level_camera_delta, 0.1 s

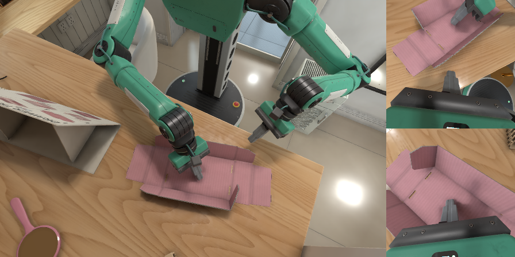R 27 689 188, 31 85 -42, -80 0 -59, 0. L 205 652 300, -50 82 -29, -49 1 87, 0. Base. Camera 707, 1 89 46, 100 -2 0

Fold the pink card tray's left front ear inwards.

R499511497501500501500 L494516470500500500500 B500500500
